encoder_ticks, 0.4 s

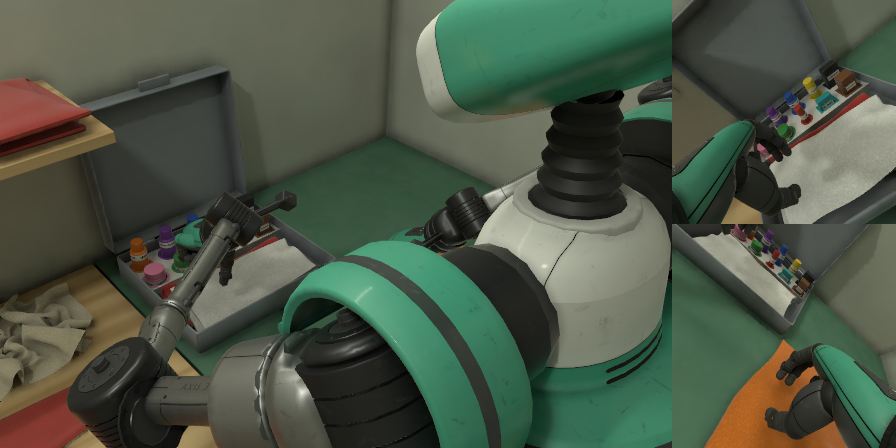R joints 87 69 -116 128 -156 53 -98, 418 -208 46, 0 -1 -100, 100 8 0, 39, tips 17 20 124, 24 74 125, 6 74 126, -10 40 66, -21 39 60. L joints 62 26 -69 86 23 -65 61, 615 43 91, 13 -4 -99, -99 3 -13, 38, tips 15 -21 124, 24 -73 125, 6 -74 126, -10 -40 66, -21 -39 59. Torso joints 259. Base. Camera -194 457 789, 63 -53 -56, -64 -77 0
3043,2838,728,3506,271,2657,929,39,17,20,124,24,74,125,6,74,126,-10,40,66,-21,39,60,2759,2340,1258,3030,2314,1311,2741,38,15,-21,124,24,-73,125,6,-74,126,-10,-40,66,-21,-39,59,259,0,0,2048

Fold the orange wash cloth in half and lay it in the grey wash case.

3064,2948,720,3506,306,2584,835,38,15,20,124,24,73,125,6,73,125,-10,40,66,-21,39,60,2746,2287,1231,3114,2292,1196,2795,38,15,-21,124,24,-73,125,6,-74,126,-10,-41,65,-21,-39,59,258,0,0,2048
